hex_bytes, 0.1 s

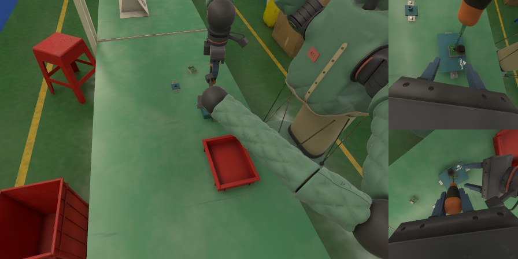R 88 516 676, 1 100 1, -2 1 -100, 29. L 85 643 624, 5 77 64, 100 0 -7, 62. Camera 718, 2 79 61, 100 -2 0

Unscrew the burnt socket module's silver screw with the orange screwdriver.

8027F77FF80C807575FFF8017FF801800800800709
